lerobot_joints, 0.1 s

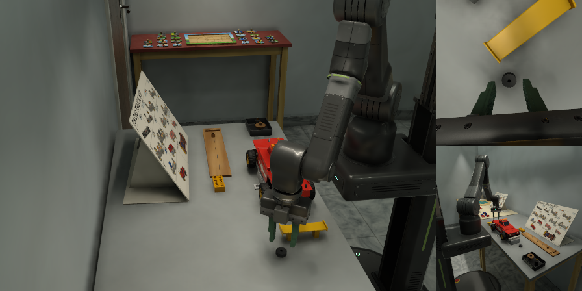R joints -50 49 96 0 35 -9, 402 309 50, 0 -1 -100, -86 51 0, 42. Torso joints 446. Base. Camera 673 1165 776, -11 -88 -47, -99 13 0
{"j1.pos": -50.3, "j2.pos": 48.7, "j3.pos": 96.3, "j4.pos": -0.1, "j5.pos": 35.3, "j6.pos": -8.7, "grip.pos": 38, "t1.pos": 446.3, "forward.pos": 0.0, "left.pos": 0.0, "turn_left.pos": 0.0}

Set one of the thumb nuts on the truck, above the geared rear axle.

{"j1.pos": -50.4, "j2.pos": 49.3, "j3.pos": 96.1, "j4.pos": -0.3, "j5.pos": 34.6, "j6.pos": -9.3, "grip.pos": 38, "t1.pos": 446.4, "forward.pos": 0.0, "left.pos": -0.1, "turn_left.pos": 0.0}
